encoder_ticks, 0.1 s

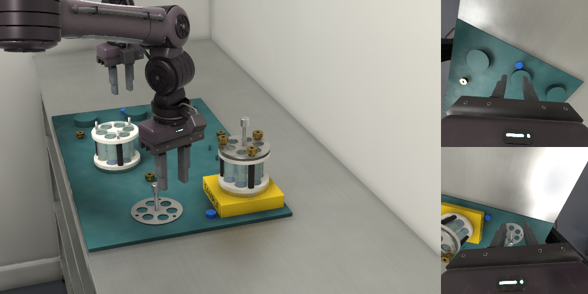R joints 123 60 -133 107 -72 11 22, 450 -333 132, -1 0 -100, -94 -34 1, 35. L joints 107 48 -122 103 -69 7 72, 474 255 90, -1 1 -100, 94 34 0, 33. Torso joints 822. Base. Camera 173 -1420 748, 29 85 -44, 95 -32 0
3447,2735,531,3267,1225,2173,2303,35,3266,2598,659,3214,1257,2124,2868,33,822,0,0,2048

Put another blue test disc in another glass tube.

3447,2735,531,3266,1225,2173,2302,35,3230,2610,657,3185,1282,2104,2910,33,822,0,0,2048
